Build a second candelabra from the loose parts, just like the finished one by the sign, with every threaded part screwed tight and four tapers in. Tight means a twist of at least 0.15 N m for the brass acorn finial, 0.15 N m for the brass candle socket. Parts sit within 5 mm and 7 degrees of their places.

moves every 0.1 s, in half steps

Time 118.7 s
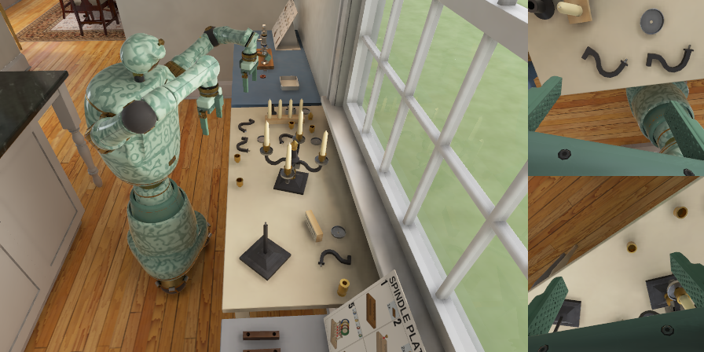C543 R455680510500600500531500595110e415634451 L486697617501600500469501405110e440658671

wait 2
L501500498498500499500
L502502494497502497500
L504506491495504496500
R498498499 L507508488496506494500
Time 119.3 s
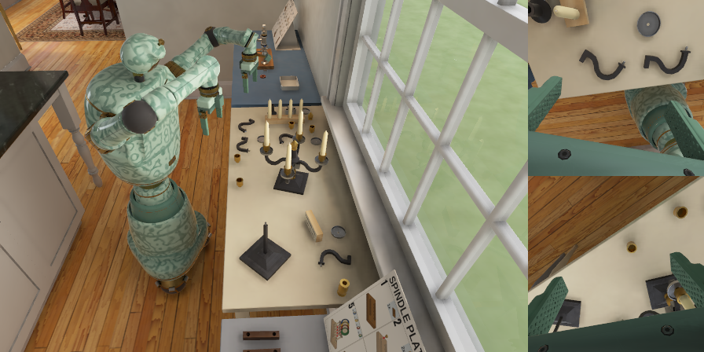C543 R455681510499600500531500595110e415634451 L487697616502600498467499405110e440659671

L511508483493506491500
L513510477491508490500
L515512473490510487500
L518512470487512484500
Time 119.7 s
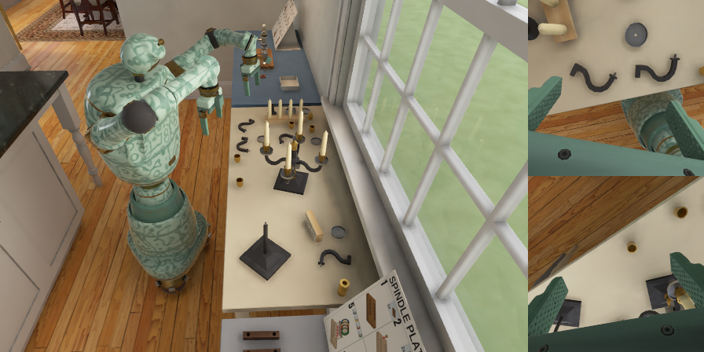C543 R455680510499600500531500595110e415634451 L490700611509599492462496408110e440661671

L523510468485514479500
L526508465483518476500
L529506460485520473500
L532502457484522468500
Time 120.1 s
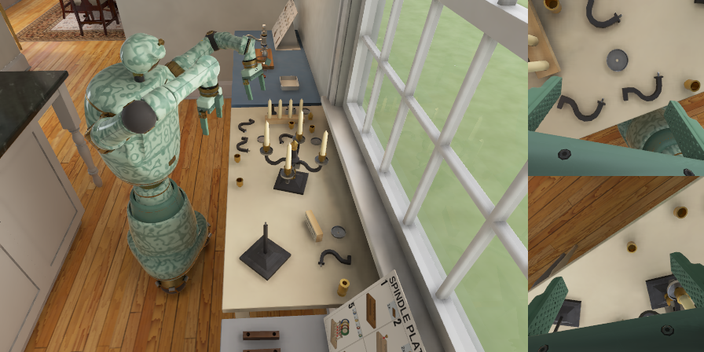C543 R455680510500600500531500595110e415634451 L496702604523595480449494414110e440665672

L533496453482526463500
L534488451482530457500
L535478449482532452500
L532470446482534446500
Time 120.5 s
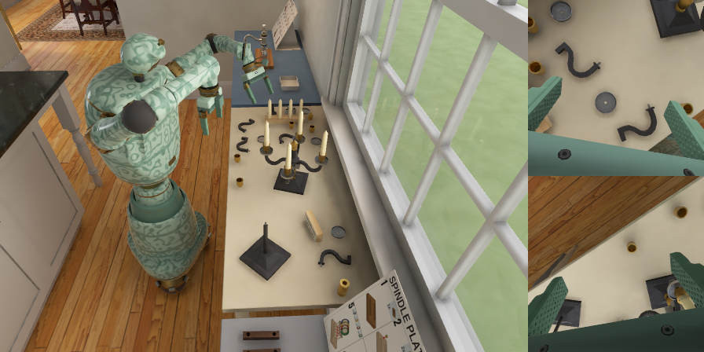C543 R455680510500600500531500595110e415634451 L503700593543582462432502427110e439669673

L526460444484536440500
L520446443487538435500
L513432445486538430500
L505420448487538424500
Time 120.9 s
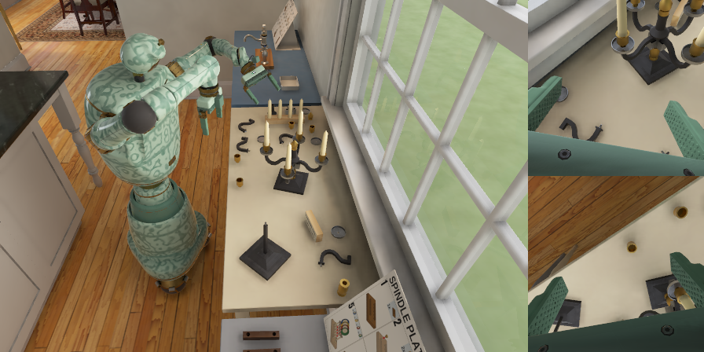C543 R455680510499600500531500595110e415634451 L508689581561553440421530446110e436672675

L495408453489536418500
L487402461491532419500
L484398468489528423500
L483402478489524429500
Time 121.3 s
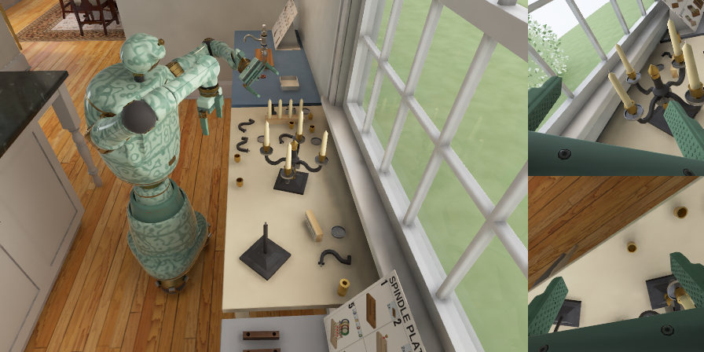C543 R455680510500600500531500595110e415634451 L506670572562511423438568460110e434675676

L481412484492522437500
L481422488496522445500
L480434490500522451500
L480450490506522457500
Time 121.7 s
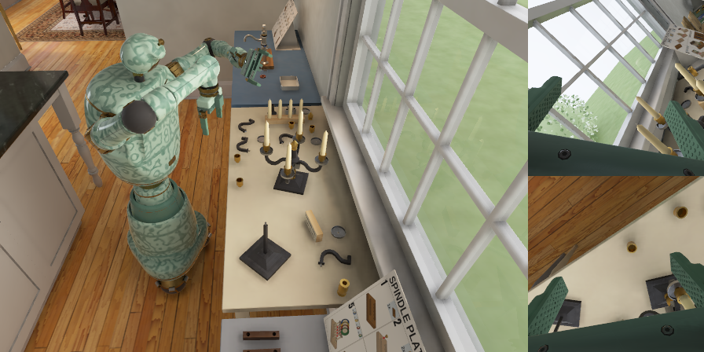C543 R455680510500600500531500595110e415634451 L502653569548485414465587466110e435674676

L480468490513522462500
L479484492519522467500e510488497
L481504493527522470500e510492495
L481524493536522473500e513490494
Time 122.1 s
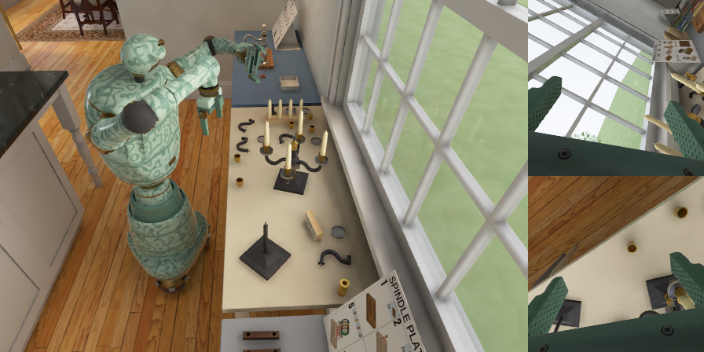C543 R455681510499600500531500595110e415634451 L498650567529488405484597482110e437672675

L481540495543520478500e508488495
L480556501550520481500
L481566510556520483500
L483576521562520490500
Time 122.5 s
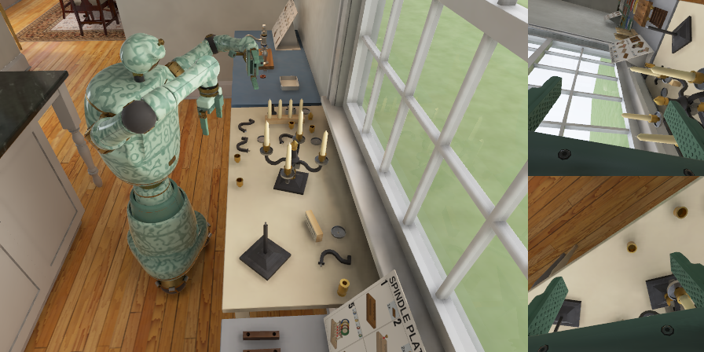C543 R455680510500600500531500595110e415634451 L494662567515519403499598519110e438669674

L483580534566518496500
L484576547565514497500
L487566557564510501500e512488492
L490556565561504504500
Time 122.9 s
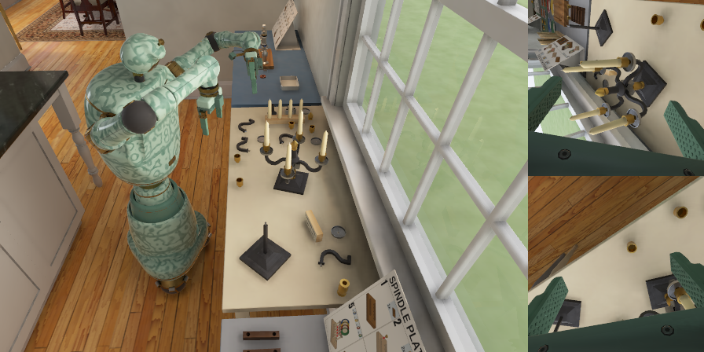C543 R455680510500600500531500595110e415634451 L491677577507561421505579561110e440665672

L493548568557500507500
L494536571555496508500
L496524571550490509500
L497514569546486509500e510488491
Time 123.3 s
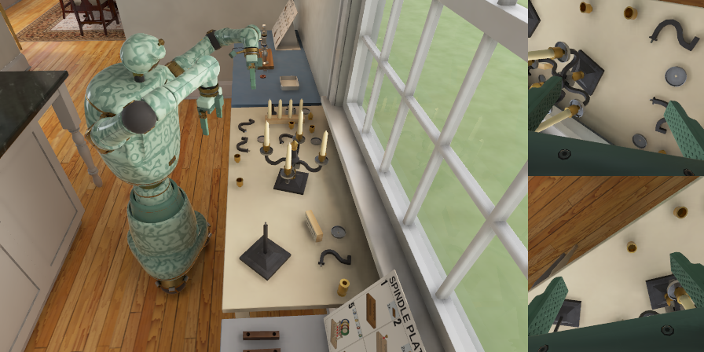C543 R455680510500600500531500595110e415634451 L490686592505586450498550587110e441662671

L496508565541484510500e510490491
L494502560537482510500e507488492
L492496553533480509500e507488492
L491492546529480507500e507488492
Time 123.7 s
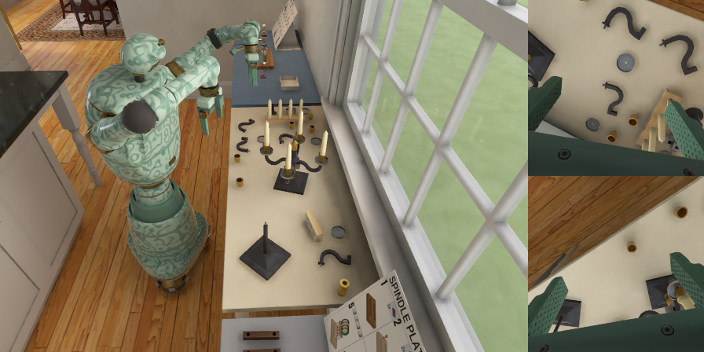C543 R455680510499600500531500595110e415634451 L490686606505597476483525595110e442661669

L491490539525480508500e504490495
L491488535521480506500e505490493
L491488529517482507500e504492495
L491488522515484506500e504492495
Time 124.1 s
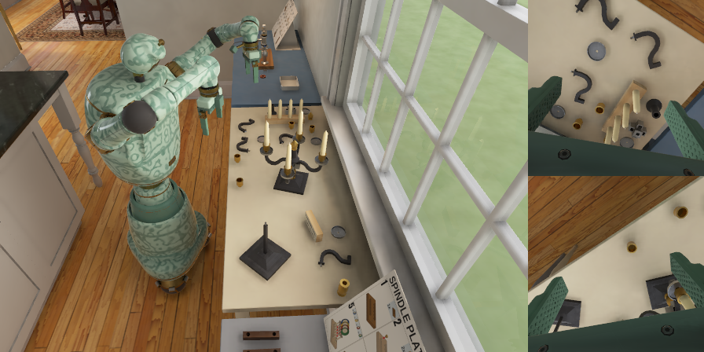C543 R455681510499600500531500595110e415634451 L488684613502600491467509594110e443659668

L492490516511484504500
L493492512509486504500
L494492510507488503500
L495492509506492502500
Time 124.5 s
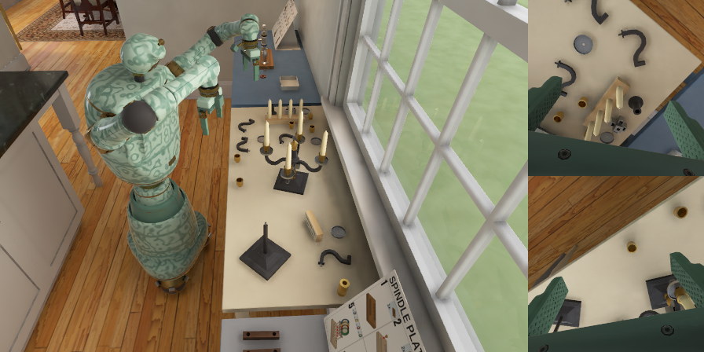C543 R455680510499600500531500595110e415634451 L487682616500600498457502590110e443657668

L496496505504494501500
hold
L497498501
hold
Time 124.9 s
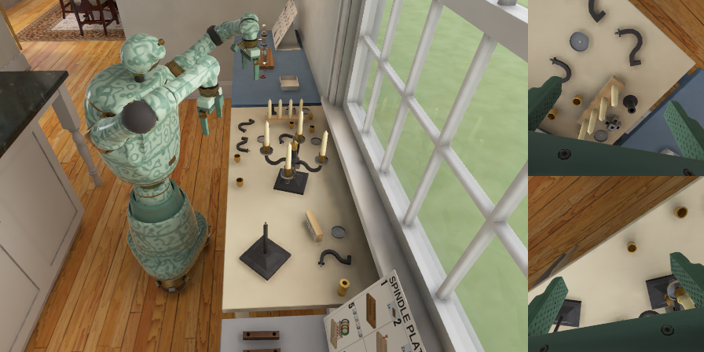C543 R455680510499600500531500595110e415634451 L487682617500600500454500589110e443656668

hold
hold
R497492501
R497482501
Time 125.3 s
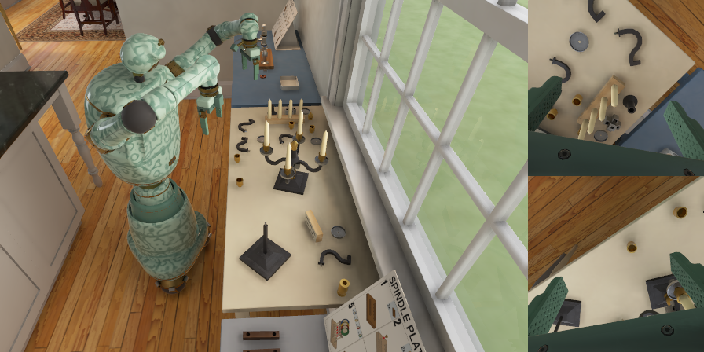C543 R455679510499600500531500595110e415633451 L486682617500600500455500589110e443656668

R500474500
R500472500
R498474499
R498478499
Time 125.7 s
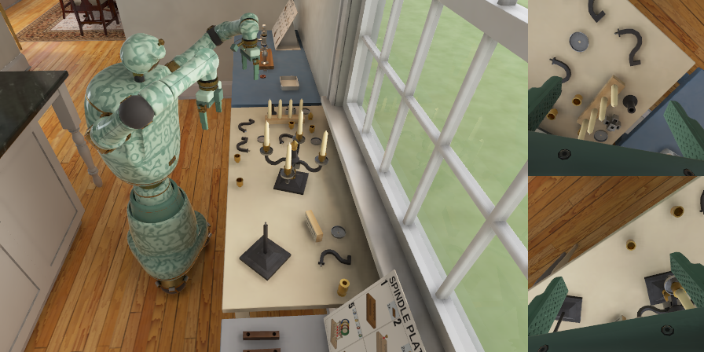C543 R455674510499600500531500595110e413631453 L486682617500600500455500589110e443656668

hold
hold
hold
hold
B503498502
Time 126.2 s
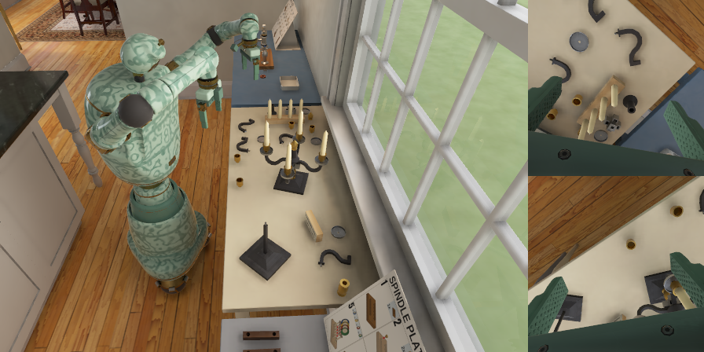C543 R455673510499600500531500595110e413630453 L486682617500600500455500589110e443656668

B506497505
B508495508
B511493510
B514492512
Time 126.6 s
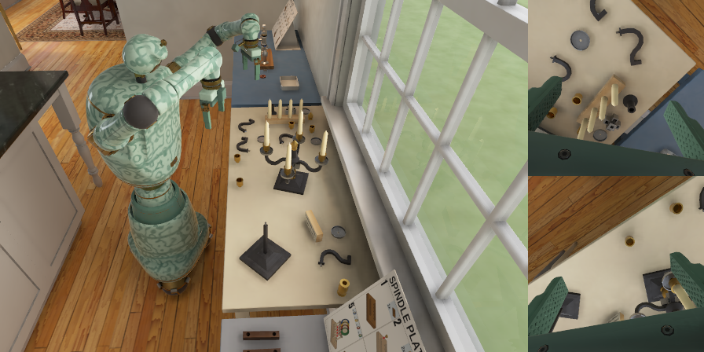C543 R458673509499600500529500596110e418630451 L488682617500600500453500588110e443656666

B516490514
R500498500 B519489516
B521488518
B523486520
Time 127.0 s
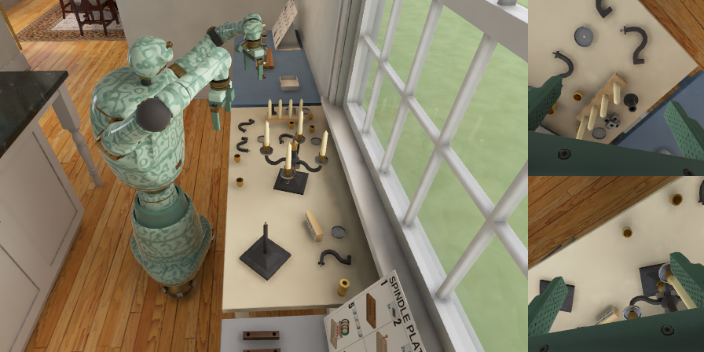C543 R466673507500600500525500597110e428630447 L491682616500600500449500586110e444656663

R500500500 L500500500 B524485522
B526485523
B527484523
B528483524
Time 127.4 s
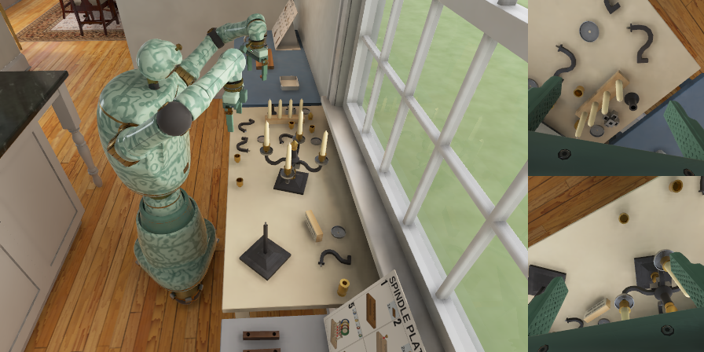C543 R478673505500600500518500598110e444630443 L495682615500600500443500582110e445657659

B528483525
B529484525
B529484525
B528483524
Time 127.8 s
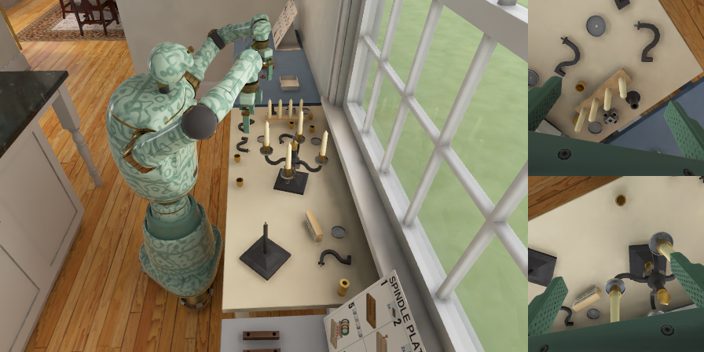C543 R491673503500600500511500599110e462630439 L500682614500600500437500578110e447656655

B527484524
B526485523
B525485522
B523486520
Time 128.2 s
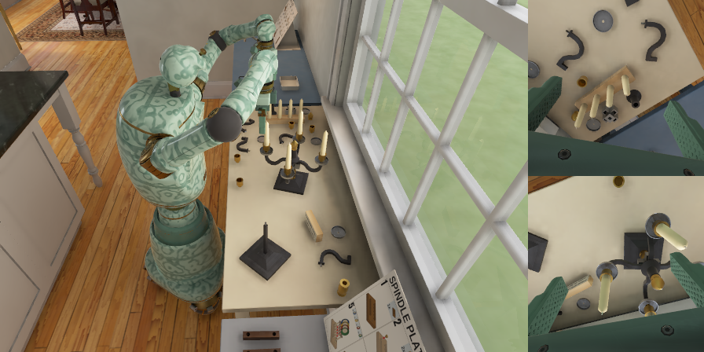C543 R503673502500600500504500600110e478630436 L504682614500600500432500573110e448656650

B521487518
B519489517
B517490515
B515491513
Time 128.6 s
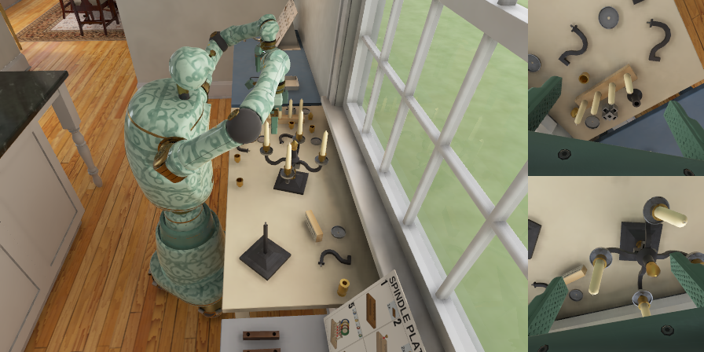C543 R512673502500600500499500600110e490630435 L507682614500600500428500570110e450656647

B512493510
B509495508
B506496505
hold
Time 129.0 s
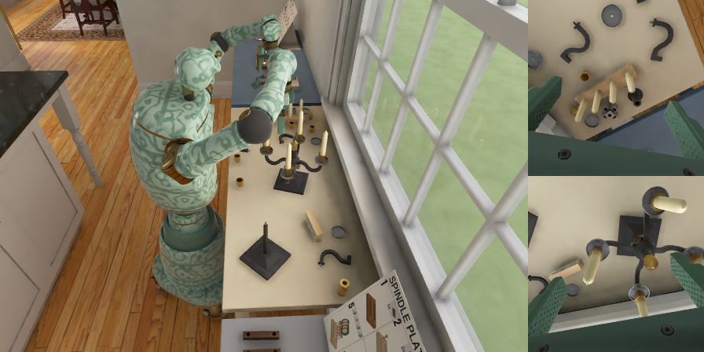C543 R516673502499600500497500600110e496630435 L509682614500600500427500568110e451656646

hold
hold
hold
hold
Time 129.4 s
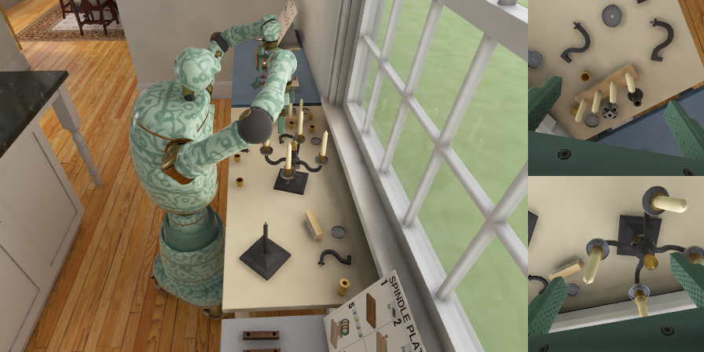C543 R516673502500600500497500600110e496630434 L509682614500600500427500568110e451656646

R499500497
R496504488
R493512474500504500500
R491522451501512498500
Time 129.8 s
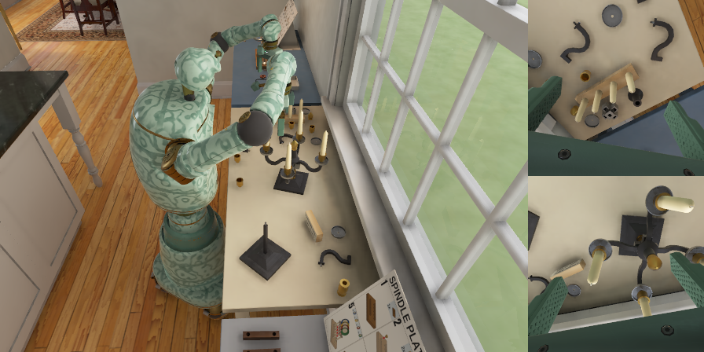C543 R515674500500600500498500600110e496631432 L509682614500600500427500568110e451656646

R488530431499524497460
R488536420500540496460
R489538418498552493460
R490538421499562491478
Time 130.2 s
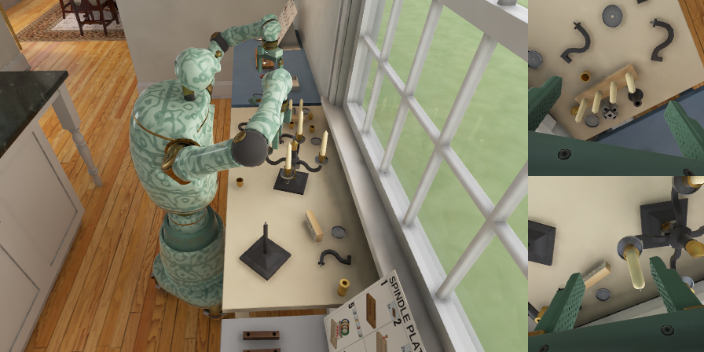C543 R513682484503600499524500597066e493636416 L509682614500600500427500568110e451657646

R491536424500568489500
R493534424502570490500
R497534426502568490500
R499536425504568491500
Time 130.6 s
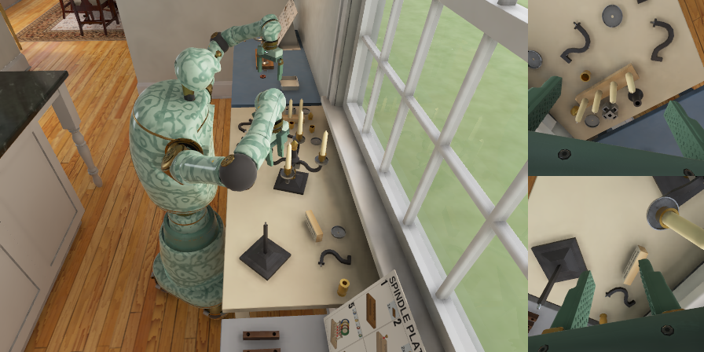C543 R512690468511599497568495573048e485643401 L509682614500600500427500568110e451657646

R503538426504568489500
R507536428507568488500
R509536426507568488500
R513538428507568488500
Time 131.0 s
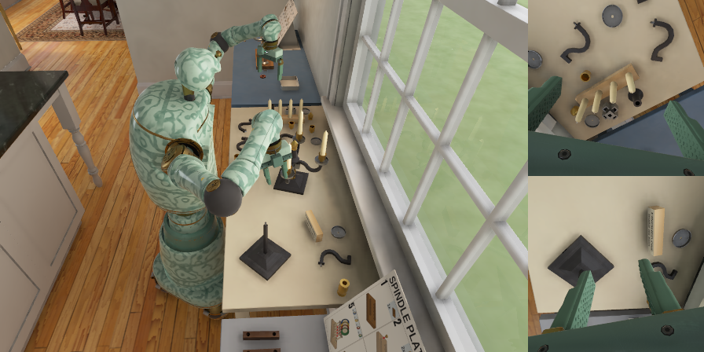C543 R513698452517598495594485530048e476653389 L509682614500600500427500568110e451657646

R517538429510568487500
R521538429512568485500
R525538430512568485500
R530538432512568485500
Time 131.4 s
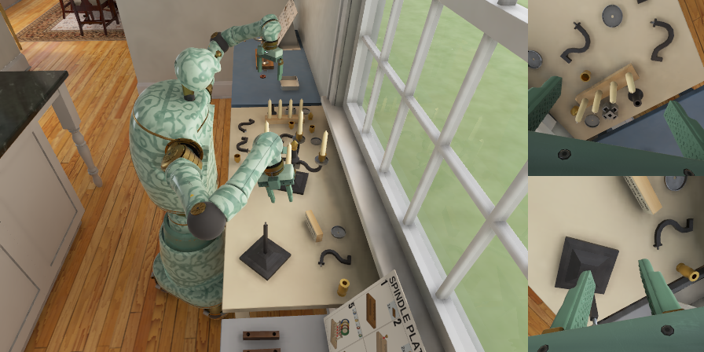C543 R518707437524597493595475479048e466663381 L509682614500600500427500568110e451657646

R536538435512566485500
R540538436515566484500
R541538439517566483500
R545536440517566483500
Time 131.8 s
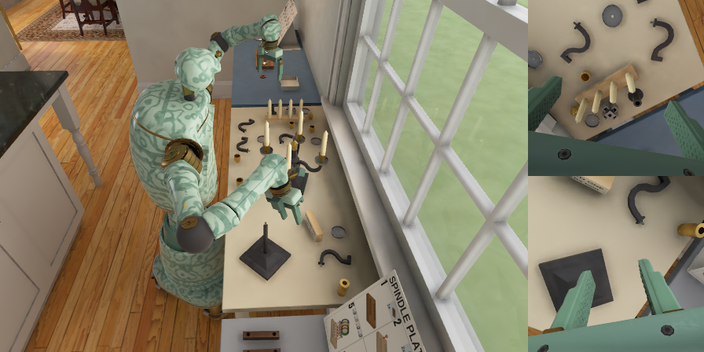C543 R525715423530595491570471434048e459671377 L509682614500600500427500568110e451657646

R548536442519566484500
R553536446520564482500
R553536447521564480500
R555534446522564481500
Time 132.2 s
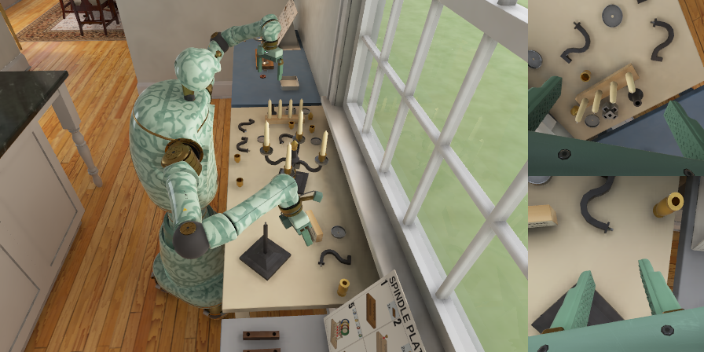C543 R536723411536592488527477406048e457675376 L509682614500600500427500568110e451657646

R559534448524562482500e511498500
R563536449524560482500e517500507
R565534448522554483500e525504508
R564536450516540487500e531506510
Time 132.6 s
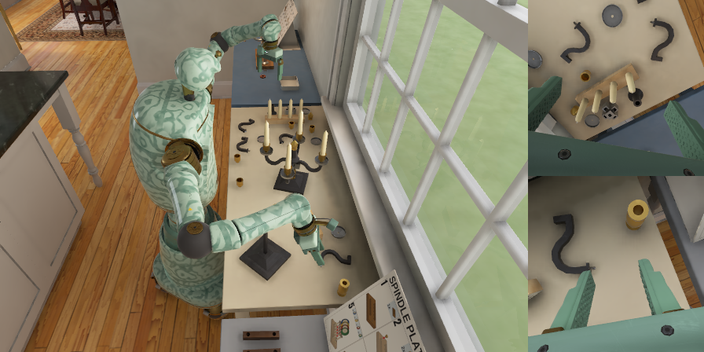C543 R549731400542590486482493402048e461675377 L509682614500600500427500568110e451656646

R561534453511528489500e534502511
R548526465507516492500e528502511
R532514478
R514504491
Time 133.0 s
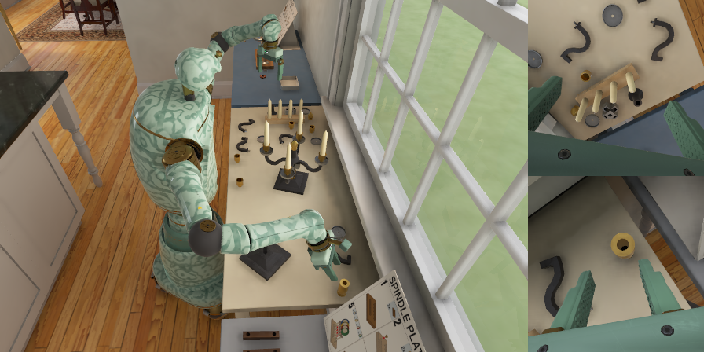C543 R558737392544589486468500405048e466676379 L509682614500600500427500568110e451656646

R505500498
hold
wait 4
R500498500
hold
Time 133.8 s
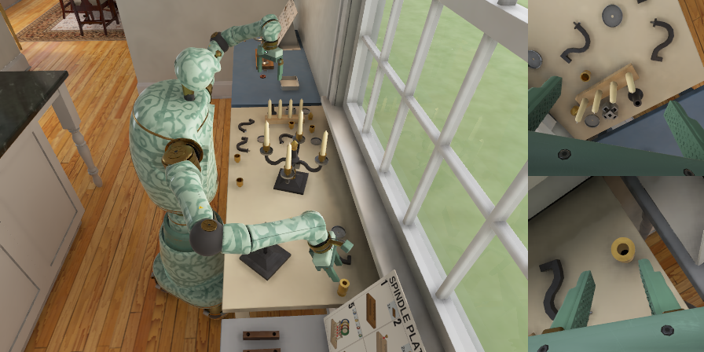C543 R559737392545588485469500405048e467676380 L509682614500600500427500568110e451656646

hold
R500500500500504500500
R501502498500510500500
R501504496500518500500
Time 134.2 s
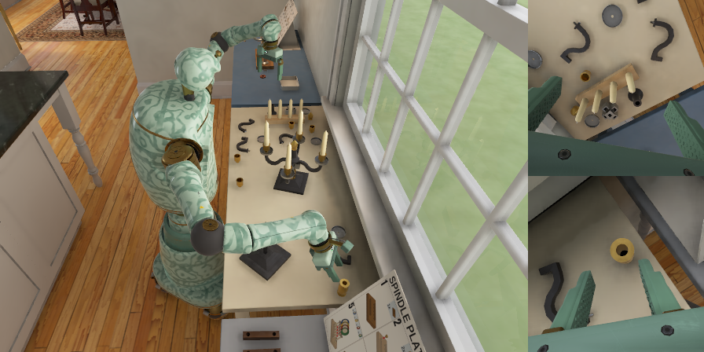C543 R559738391544588483464500407048e468676380 L509682614500600500427500568110e451656646

R505508493500524500500
R507514492500526500500
R510522491500524500500
R513532488500518500500
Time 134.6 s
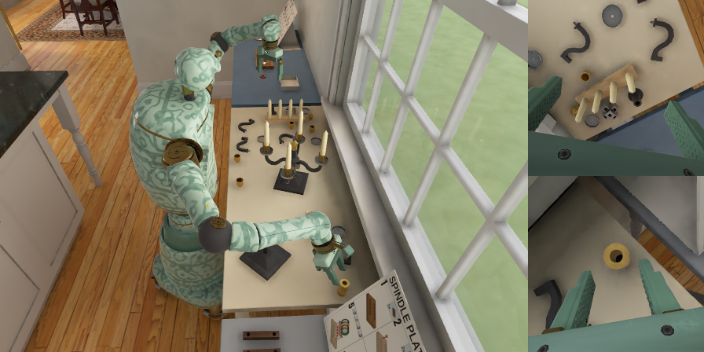C543 R561742390540588476448500415048e472676382 L509682614500600500427500568110e451656646

R516538487500510500500
R516538487
R515534489498502499500
R511524494
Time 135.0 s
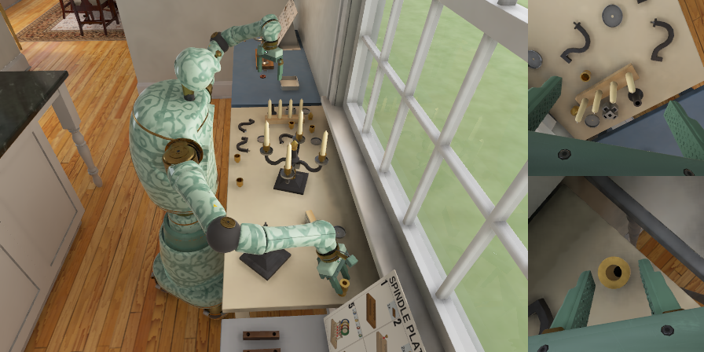C543 R565750387539588474445499416048e477679384 L509682614500600500427500568110e451656646

R505514498500500500500
hold
hold
hold
R498498499500500500460
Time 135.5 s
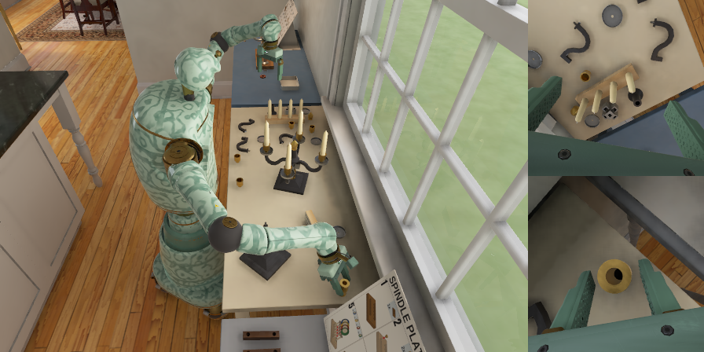C543 R565751387539588474445500416047e478680385 L509682614500600500427500568110e451656646

R498498499500500500460
R500500500500500500466
hold
R500494500
R500484500
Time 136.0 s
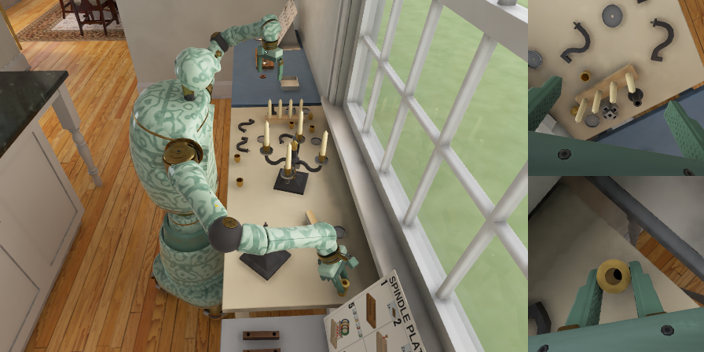C543 R565750387539589474445500416029e478680385 L509682614500600500427500568110e451656646

R498468506
R495452518500502500500
R494444536502508501500
R490444560504516501500
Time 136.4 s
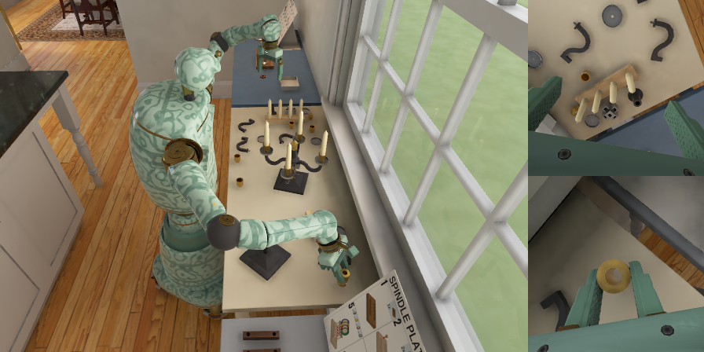C543 R565741392538589474442500419029e477677385 L509682613500600500427500568110e451656646

R485446578507528505500e529468520
R478448590508542507500
R471448592508552507500
R463450591508556507500
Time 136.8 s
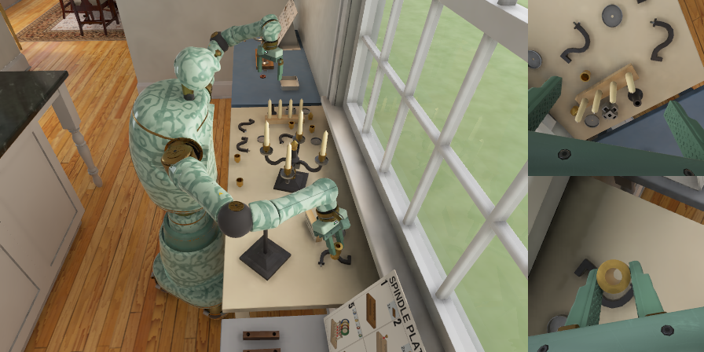C543 R559730410525592469419502441029e484670390 L509682614500600500427500568110e451656646

R455446583507556505500
R443442575504556506500
R430440563502558505500
R420440551499560504500
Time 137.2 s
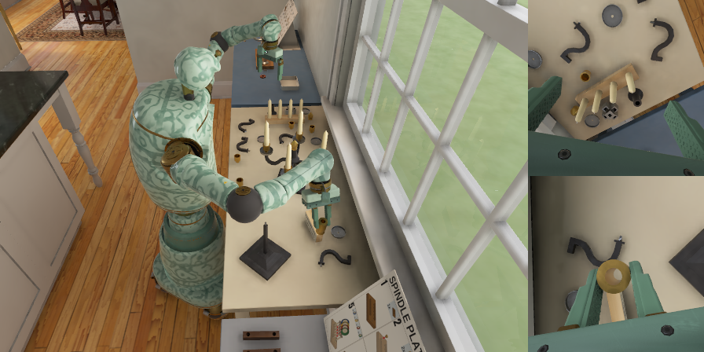C543 R547718425508593464402500478029e490663396 L509682614500600500427500568110e451656646

R411440536496558505500
R403442523494558504500
R399444510490558503500e481458499
R397446501489556502500e470450495
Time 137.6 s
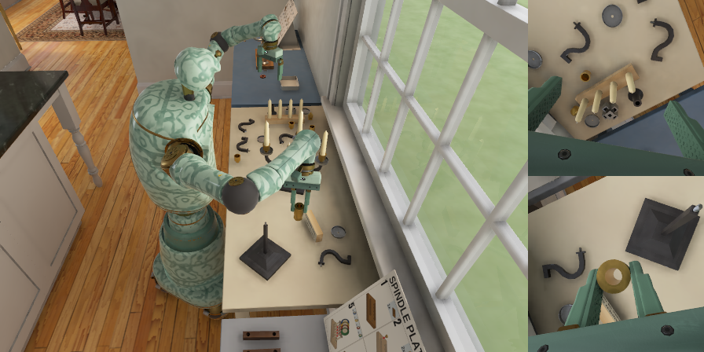C543 R527707430491591460402499520029e487655396 L509682614500600500427500568110e451656646

R399448495489548502500e461452489
R405452491490538503500e456458485
R422462491492526503500e464470488
R446474494497514503500e472482489
